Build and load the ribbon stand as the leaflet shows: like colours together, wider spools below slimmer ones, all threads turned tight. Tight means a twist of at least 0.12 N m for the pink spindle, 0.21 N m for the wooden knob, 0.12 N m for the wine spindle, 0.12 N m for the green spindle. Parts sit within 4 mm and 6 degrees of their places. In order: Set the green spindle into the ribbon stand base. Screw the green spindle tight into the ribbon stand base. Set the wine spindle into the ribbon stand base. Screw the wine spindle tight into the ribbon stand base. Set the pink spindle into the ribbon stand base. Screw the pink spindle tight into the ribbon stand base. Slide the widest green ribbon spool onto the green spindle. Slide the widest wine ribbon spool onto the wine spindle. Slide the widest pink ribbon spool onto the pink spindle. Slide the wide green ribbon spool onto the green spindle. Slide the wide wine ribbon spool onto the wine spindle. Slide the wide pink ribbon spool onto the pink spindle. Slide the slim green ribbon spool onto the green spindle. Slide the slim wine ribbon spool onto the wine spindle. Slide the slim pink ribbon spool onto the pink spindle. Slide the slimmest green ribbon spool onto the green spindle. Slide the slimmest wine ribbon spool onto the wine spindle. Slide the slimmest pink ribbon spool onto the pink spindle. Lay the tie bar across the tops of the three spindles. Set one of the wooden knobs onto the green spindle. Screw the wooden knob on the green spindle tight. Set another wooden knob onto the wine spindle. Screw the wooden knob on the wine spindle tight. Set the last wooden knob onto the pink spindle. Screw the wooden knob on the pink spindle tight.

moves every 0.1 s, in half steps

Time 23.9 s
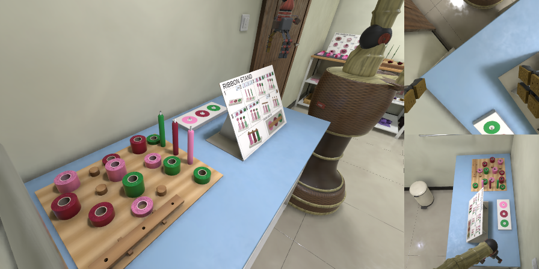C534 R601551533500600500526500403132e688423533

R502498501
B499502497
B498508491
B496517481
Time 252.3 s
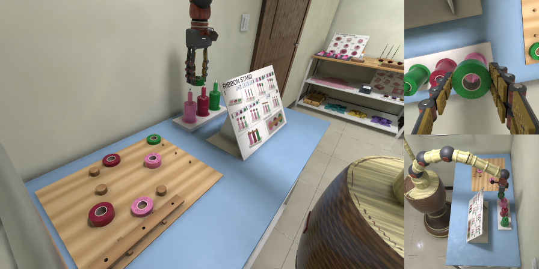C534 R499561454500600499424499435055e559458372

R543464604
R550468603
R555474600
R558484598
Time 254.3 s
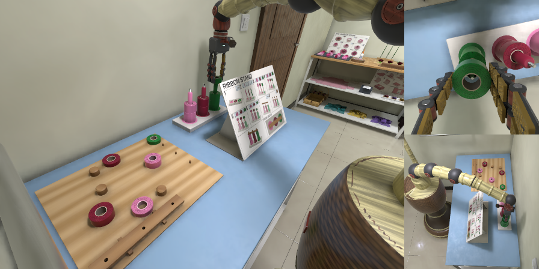C534 R521574492500600500424500435055e567487398

R502552495
R502550495
R502544495
R502530495
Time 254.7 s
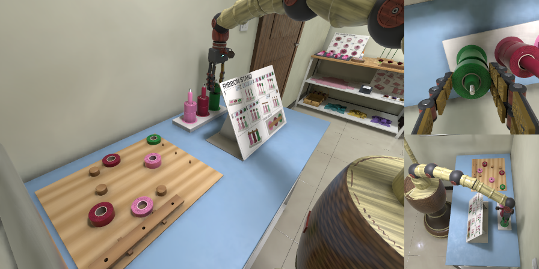C534 R521584492500600500424500435055e566491399

R502518495
hold
hold
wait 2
R502496495
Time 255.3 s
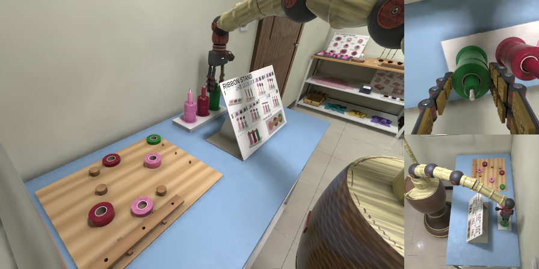C534 R521586492500600500424500435055e566492399

R501496493
hold
R501496493
hold
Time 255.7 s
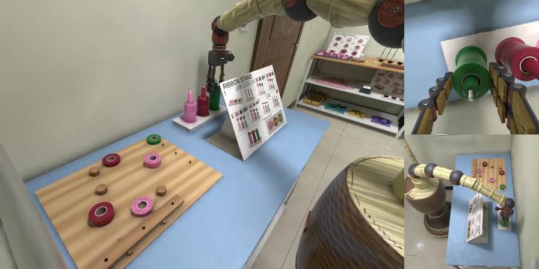C534 R521586491500600500424500435055e566492399

hold
hold
R502496495500500500515
hold
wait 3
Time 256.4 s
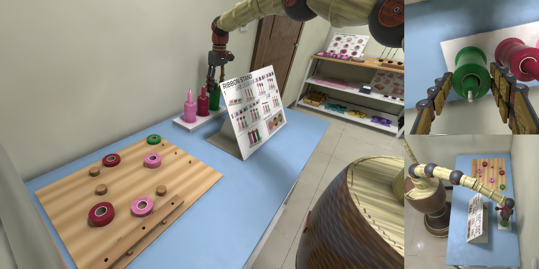C534 R521586491500600500424500435063e566491399

hold
hold
R503496496
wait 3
R500474496
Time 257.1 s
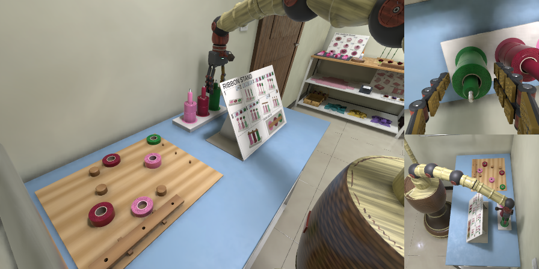C534 R521586491500600500424500435070e566491399

R500450496
R499418494
R499404485
R484406463
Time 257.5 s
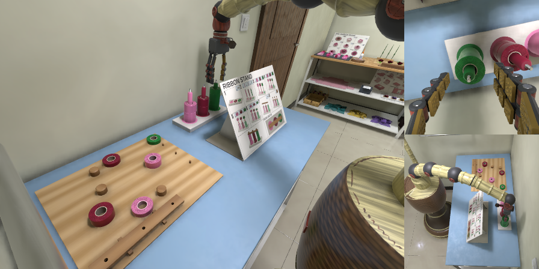C534 R521570490500600500424500435070e567484397

R472428436
R460458410
R453478398500498500500
R450498393
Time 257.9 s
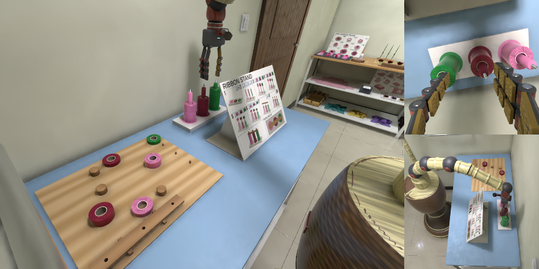C534 R512563472500600501424500435070e565468385

R450508393
R450516393
R450520393
R450522393
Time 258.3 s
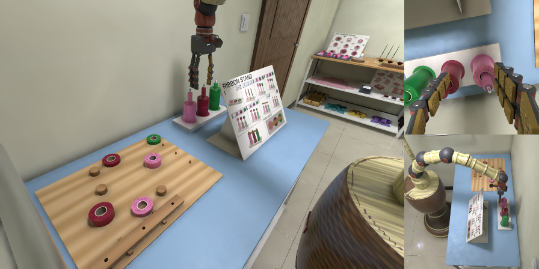C534 R501568451500600501424500435070e561458374

R451522394
R451522394498498501500
R451524394
R451522394
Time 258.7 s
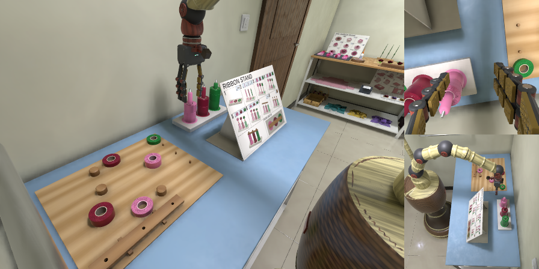C534 R491573430500600501425500434070e556454363

R453524393
R452522396500498500500
R452524396
R450524397
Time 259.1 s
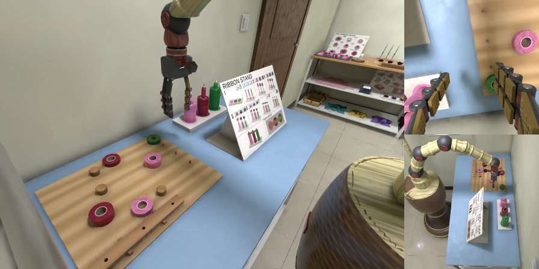C534 R480579408500600501425501433070e550452354

R452524396
R454524395
R453522398
R453524398498498501500
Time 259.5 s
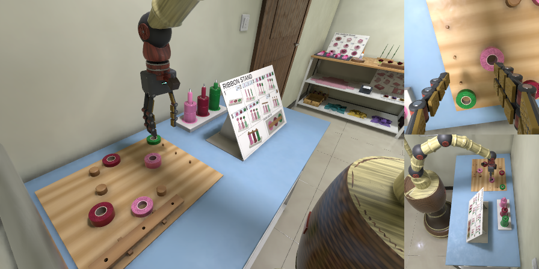C534 R470584387500600501425501433070e544453344

R453524398
R453524398
R453524398
R453524398
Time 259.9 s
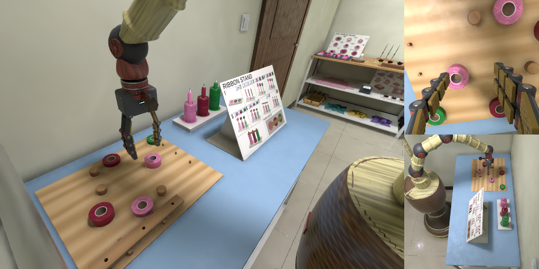C534 R459590366501600501426501433070e537456335

R453524398
R451524399498498501500
R452522401
R455522401
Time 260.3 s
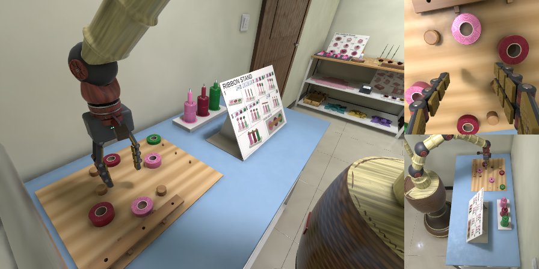C534 R449596345501600501426501432070e530460325

R457520405
R465518419
R472514436
R481508458
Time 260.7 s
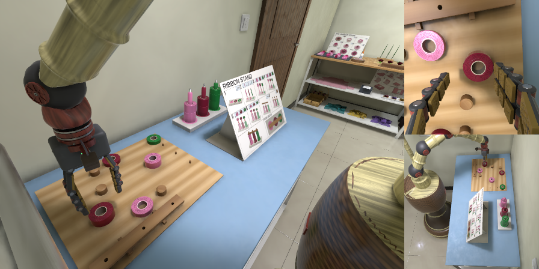C534 R441600329501600501426501432070e524465317

R491504475
R497498490
R501496497
hold
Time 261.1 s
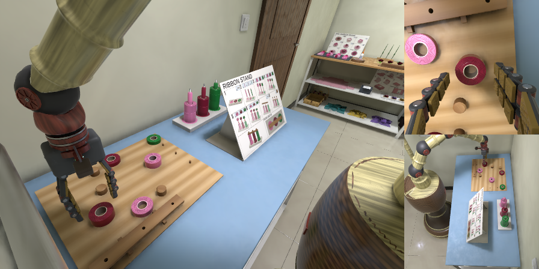C534 R440600327500600500426500432070e523467315

hold
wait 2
R505496504
hold
hold
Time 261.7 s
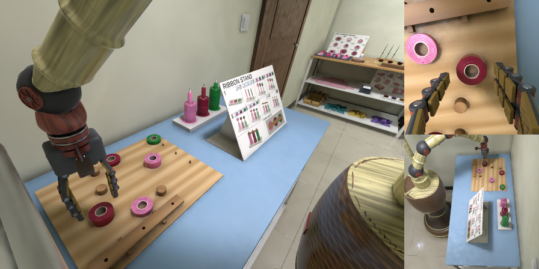C534 R440601328500600500426500432070e523466316

hold
R501508502
R502522504500502500500
R502540504
R502548504501502502500
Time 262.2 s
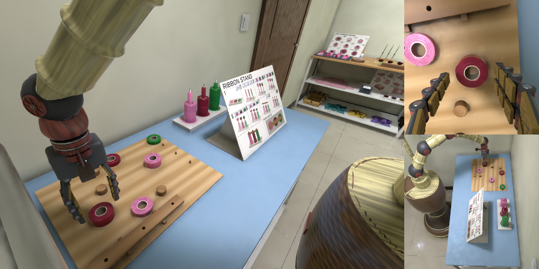C534 R440605328501600500426500433070e521470316

R503542501501502502500
R503528501500502500478
R502512499
R503506501
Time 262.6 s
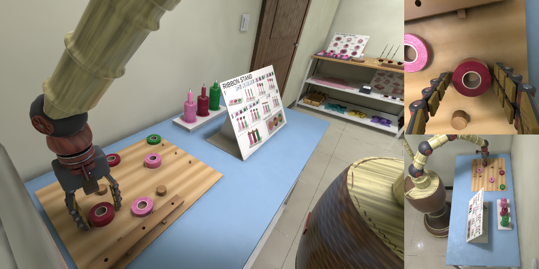C534 R440612328501600500425501434070e519474317

hold
hold
hold
hold
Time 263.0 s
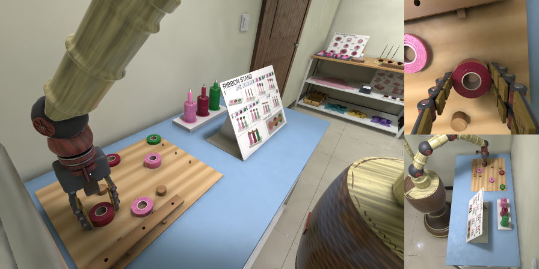C534 R440613328501600500425501434056e519475317

hold
hold
R503476501499500503490
R505454504
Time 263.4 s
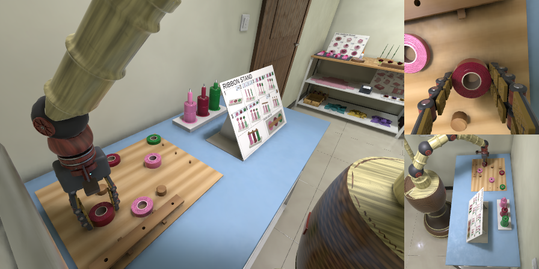C534 R440612328500600500425500434056e519474317

R511424519
R519410540
R529410562
R537424580501500497500
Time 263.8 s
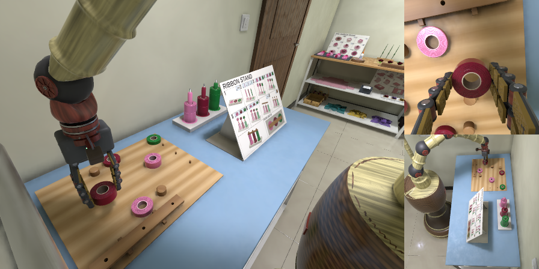C534 R443596335499600500425499434056e527463320

R544442592
R545450599
R547460602
R547462602
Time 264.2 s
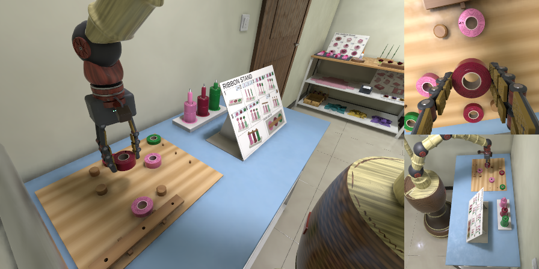C534 R452586355500600500425500434056e534456328

R550468603
R548470604
R548472604
R548472604
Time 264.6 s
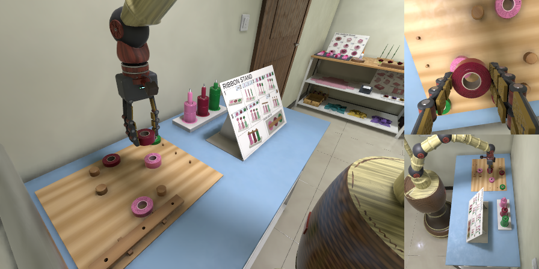C534 R462581376500600500425500434056e540453338

R548472604
R548472604
R548474604
R550474603
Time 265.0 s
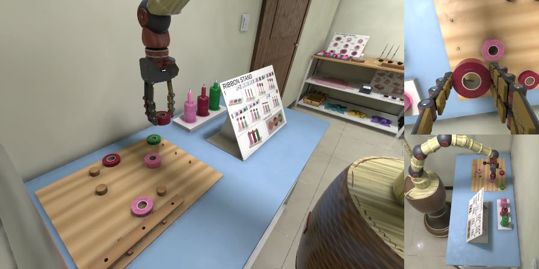C534 R471576397500600500425500434056e546452347

R550474603500500500500
R548472604
R550474603
R548472604
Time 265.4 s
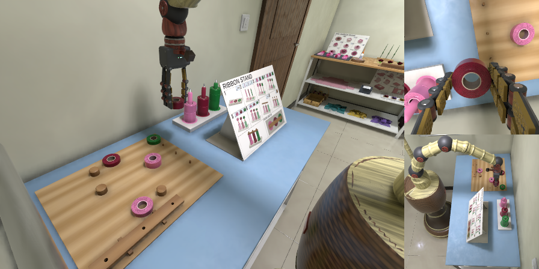C534 R481571418500600499425499434056e551453357

R547472602
R549474601
R547474602
R547474602
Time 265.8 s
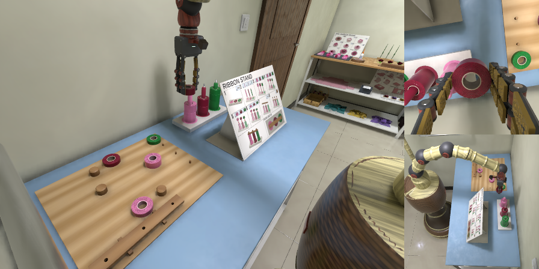C534 R490566440500600499425499434056e555456367

R547472602
R549474601
R547478598
R544486592
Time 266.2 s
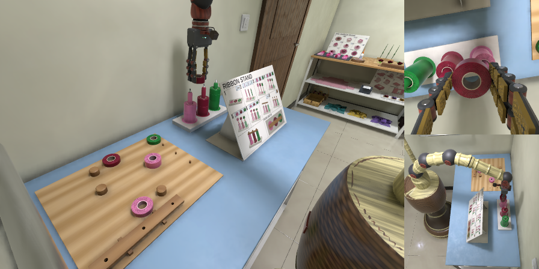C534 R500562461500600499425499434056e559464378

R537502576
R528516555
R515520528
R505516509
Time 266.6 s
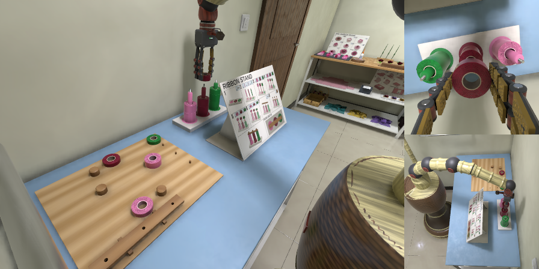C534 R506564474500600499425499434056e560472386

R501506497
hold
R501496497
hold
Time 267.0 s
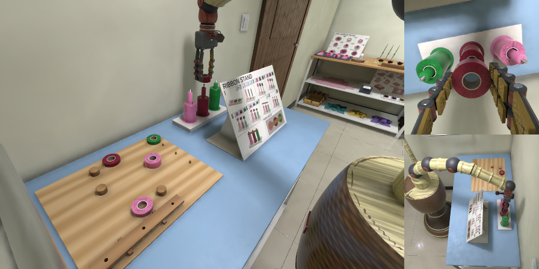C534 R506566474500600500425500434056e560473386

R501500497
R502508495
R502520495
R500532496
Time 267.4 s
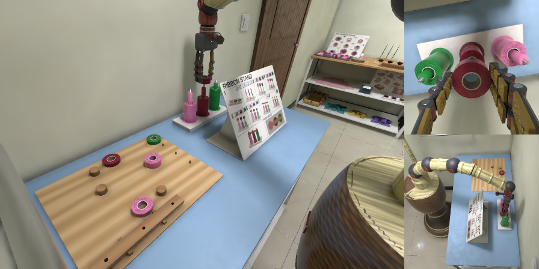C534 R506568474500600500425500434056e560473387

R501540497
R503548496
R503550496
R502548495
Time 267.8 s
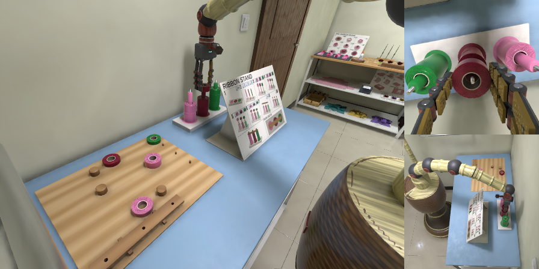C534 R506578474500600499425500434056e559478388

R500544496
R500532496
R503518496
R503504496
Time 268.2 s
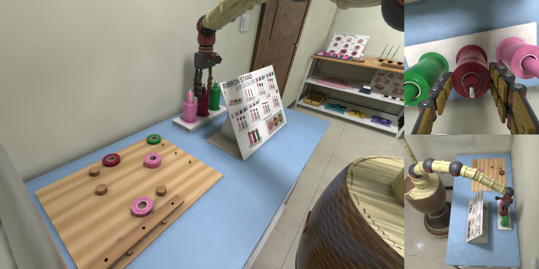C534 R506586474500600500425500434056e558481389

hold
hold
hold
hold
hold
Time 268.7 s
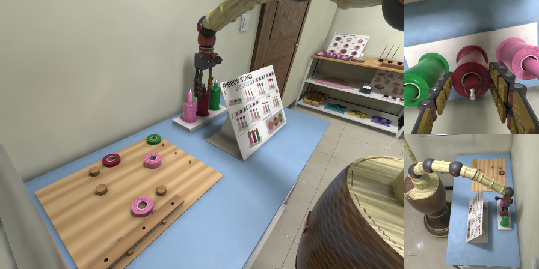C534 R506586474500600500425500434056e558481389

R501498497500500500514
hold
hold
hold
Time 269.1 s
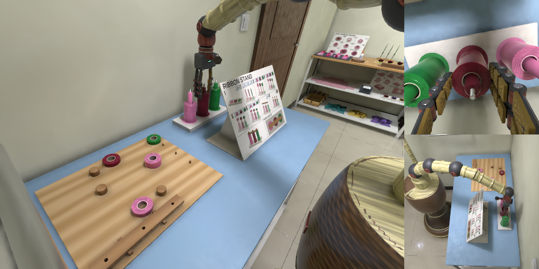C534 R506586474500600500425500434057e558482389

hold
hold
hold
hold
hold
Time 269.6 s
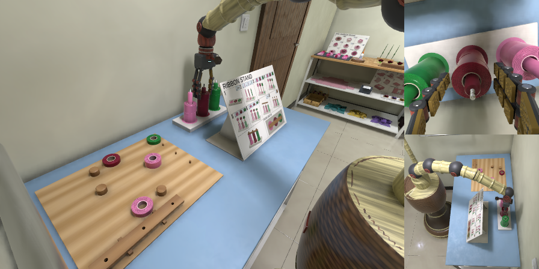C534 R506586474500600500425500434070e558482389

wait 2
R500494496
R501494493
R500494491
hold
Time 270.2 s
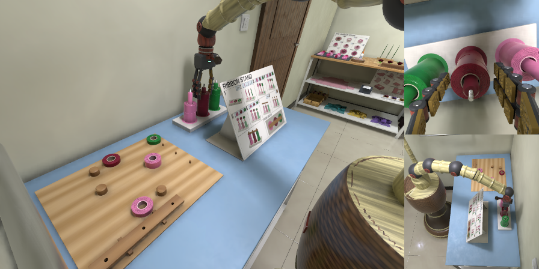C534 R506586473500600500425500434070e558481389

hold
hold
R501478497
R501454497
R500422496
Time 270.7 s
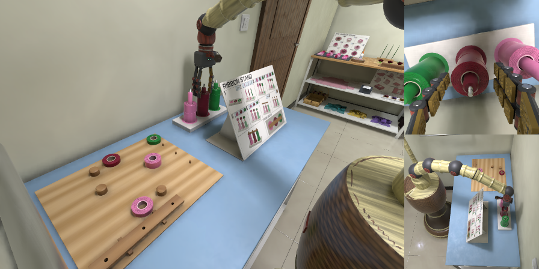C534 R506583474500600500425500434070e559479388

R497406490
R488414470
R477436446
R465470419
